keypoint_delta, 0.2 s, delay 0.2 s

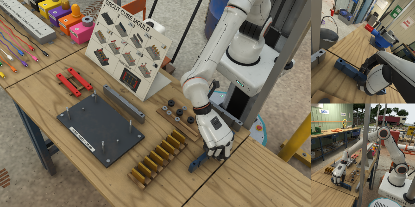R 294 970 596, 2 100 -2, 66 -3 -75, 27, tips 22 42 176, 34 91 178, 9 91 178, -15 57 94, -30 56 85. Base. Camera 1011, 6 77 64, 100 -7 0

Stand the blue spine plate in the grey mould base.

R500505500496499504502499497t500500500i500500500m500500500r500500500l500500500
